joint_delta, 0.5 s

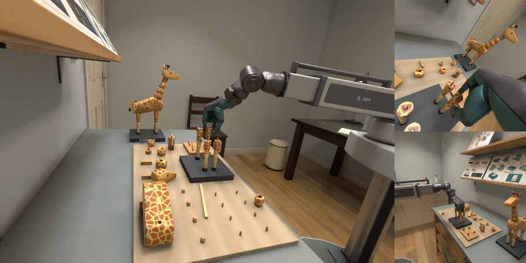R joints -7 94 81 -26 -65 54, 716 26 153, 8 7 -99, 77 -64 2, 12, tips 15 25 122, 15 70 123, 7 34 80, -8 31 76, -18 32 68. Torso joints 609. Camera 732 745 354, 4 -96 -28, -99 -7 10

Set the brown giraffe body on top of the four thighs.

R499511501502490496501t500500500i500500500m499502506r500501502l500500502
